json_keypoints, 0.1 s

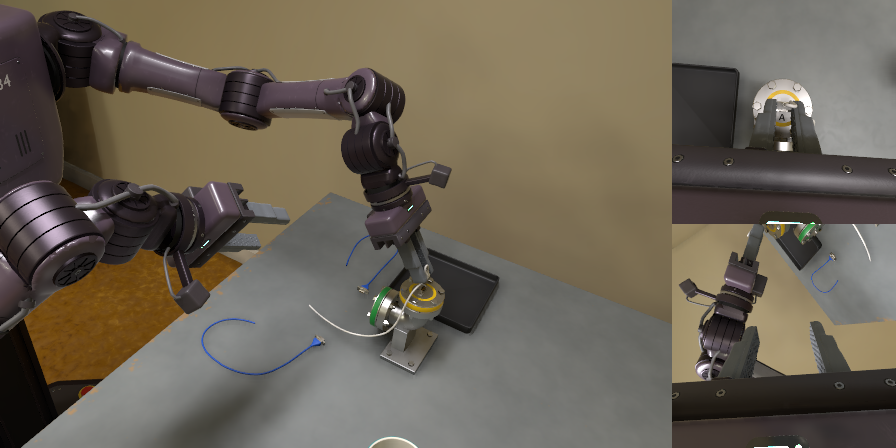R 536 49 291, 35 82 -46, -60 -18 -78, 50. L 719 211 170, 52 -6 -85, -14 -99 -1, 14. Camera 819 -459 722, -28 76 -58, 92 39 7
{"right": {"points": [494.3, -49.1, 345.5, 557.0, 55.4, 317.9, 515.2, 43.0, 263.7]}, "left": {"points": [656.7, 218.7, 272.0, 717.1, 194.3, 169.8, 721.8, 228.1, 170.1]}}

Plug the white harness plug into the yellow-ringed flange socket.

{"right": {"points": [494.5, -49.1, 345.4, 557.1, 55.4, 317.8, 515.2, 43.1, 263.6]}, "left": {"points": [656.8, 218.8, 263.1, 718.3, 201.2, 161.0, 721.1, 221.3, 161.3]}}
